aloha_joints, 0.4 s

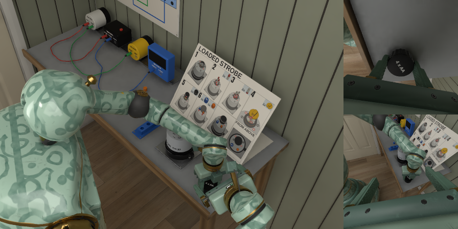R joints 56 43 -29 112 -104 93 -79, 459 -114 326, 4 85 -53, 96 12 26, 110. L joints 73 10 -83 64 -142 97 118, 538 44 23, -1 -2 -100, 100 5 -1, 56. Torso joints 315. Base. Camera 127 -622 1186, 25 64 -72, 94 -35 1
[1.276, 0.166, -1.455, 1.122, -2.473, 1.693, 2.061, 0.51, 0.983, 0.750, -0.505, 1.957, -1.809, 1.623, -1.375, 1.00, 0.315, 0.000, 0.000, 0.000]

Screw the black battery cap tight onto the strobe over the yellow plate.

[1.347, 0.289, -1.412, 1.316, -2.486, 1.832, 2.277, 0.41, 0.984, 0.750, -0.505, 1.957, -1.810, 1.623, -1.374, 1.00, 0.315, 0.000, 0.000, 0.000]
